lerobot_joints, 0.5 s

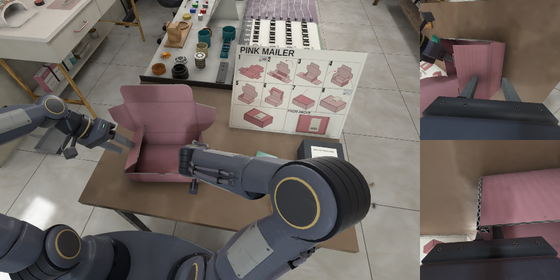R joints 2 19 33 129 -83 37 85, 430 -92 23, 57 8 -82, -13 99 0, 9. L joints 30 5 31 116 14 53 -2, 384 145 88, 13 -55 -82, -8 82 -56, 54. Torso joints 411. Base. Camera 49 -205 677, 56 12 -82, 16 -99 -3
{"right_j1.pos": 2.4, "right_j2.pos": 19.2, "right_j3.pos": 33.3, "right_j4.pos": 129.4, "right_j5.pos": -83.5, "right_j6.pos": 37.0, "right_j7.pos": 85.2, "right_grip.pos": 8, "left_j1.pos": 30.3, "left_j2.pos": 4.5, "left_j3.pos": 31.1, "left_j4.pos": 115.9, "left_j5.pos": 14.0, "left_j6.pos": 53.0, "left_j7.pos": -1.8, "left_grip.pos": 49, "t1.pos": 411.3, "forward.pos": 0.0, "left.pos": 0.0, "turn_left.pos": 0.0}

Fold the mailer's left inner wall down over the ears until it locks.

{"right_j1.pos": 1.9, "right_j2.pos": 19.9, "right_j3.pos": 32.6, "right_j4.pos": 130.1, "right_j5.pos": -87.5, "right_j6.pos": 37.1, "right_j7.pos": 89.3, "right_grip.pos": 7, "left_j1.pos": 17.2, "left_j2.pos": 5.3, "left_j3.pos": 32.8, "left_j4.pos": 122.9, "left_j5.pos": -15.5, "left_j6.pos": 34.4, "left_j7.pos": 27.9, "left_grip.pos": 40, "t1.pos": 410.7, "forward.pos": 0.0, "left.pos": 0.0, "turn_left.pos": 0.0}
